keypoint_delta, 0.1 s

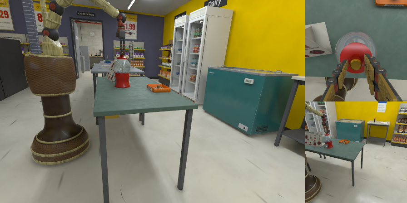R -280 -5 1461, 0 100 1, 38 1 -92, 39. Base. Camera 1050, 1 29 96, 100 -4 0

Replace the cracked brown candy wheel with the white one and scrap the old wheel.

R500500500477500483522500516 B500500500
